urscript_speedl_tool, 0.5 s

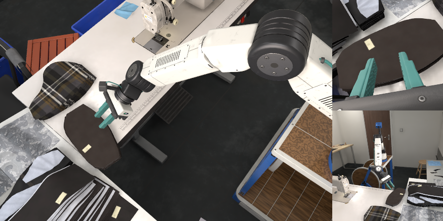R -259 876 449, -69 64 -34, -43 1 90, 36. Camera 1723, -4 88 48, 100 4 0

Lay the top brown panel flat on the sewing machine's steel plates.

speedl(in_tool([-0.014, 0.126, 0.102, 0.00, 0.04, 0.00]), a=5)
rq_move(171)
